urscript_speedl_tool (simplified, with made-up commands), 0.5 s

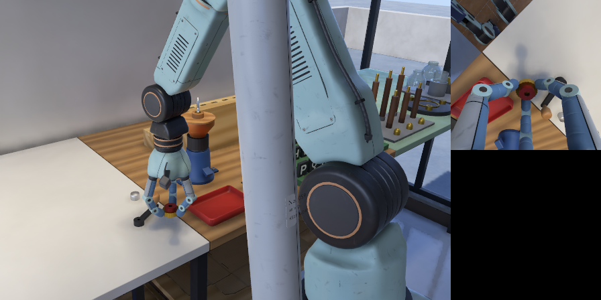R -106 504 778, 1 100 0, -88 1 47, 32, tips 0 -22 146, 21 14 146, -21 12 147. Base. Camera 552, 1 42 91, 100 -3 0

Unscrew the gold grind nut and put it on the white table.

speedl(in_tool([0.023, -0.008, 0.064, -0.02, 0.00, 0.06]), a=5)
rq_move(225)
set_thumb([0.000, 0.000, 0.000])
set_index([0.000, 0.000, 0.000])
set_middle([0.000, 0.000, 0.000])
set_base([0.000, 0.000, 0.000])
